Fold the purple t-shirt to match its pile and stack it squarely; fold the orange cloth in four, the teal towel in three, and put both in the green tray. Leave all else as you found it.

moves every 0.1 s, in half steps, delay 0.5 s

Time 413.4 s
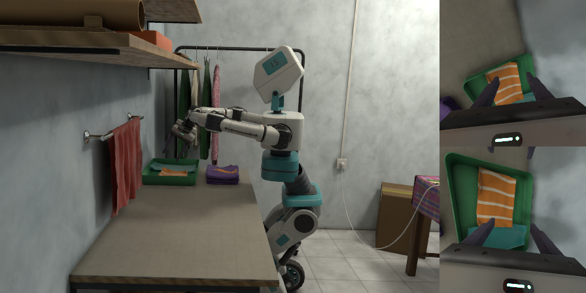C512 R433616767452587492413453514103e530565809 L434617722454588514414452515087e495557644

R529476499498504497500 L539478476496504498500e510480470
R531476500496506498500 L544480476498504497500e512478469
R532476499497506499500 L543480474499506498500
R532478499499504498500 L545482473497506499500
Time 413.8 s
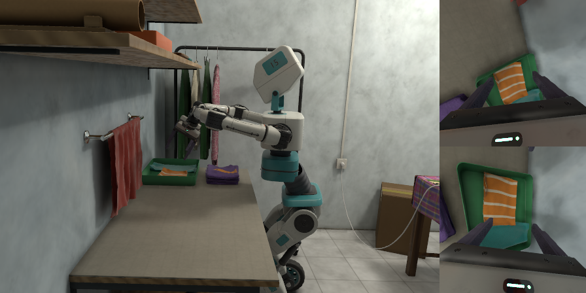C512 R440609767453588492413455519110e535562813 L443611717455588514414453519110e497552635

R532480499498504497500 L545480473496504498500
R533480501498506497500 L545482473496504498500
R535480500496506498500 L546484472496504498500
R536482497496504498500 L547484469497504499500
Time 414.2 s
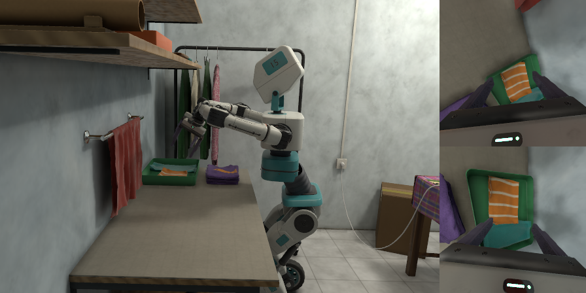C512 R447604767454588493413456523110e538560816 L452606712456589514414454523110e499548628

R534482498499504498500 L550484470499506498500
R534482498499504498500 L550486470498506497500
R535484500496504498500 L549488468496504498500
R533488501496504498500 L548490471497504499500
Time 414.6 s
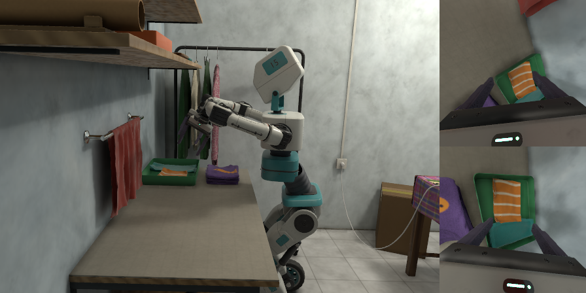C512 R454599767455589493413458527110e541558819 L462602706457589514415455527110e502545621

R529488499499504498500 L545492473497504499500
R525490499499504498500 L537494476e517488478
R521492499 L532496479498502497500
R517496501499502498500 L526496485
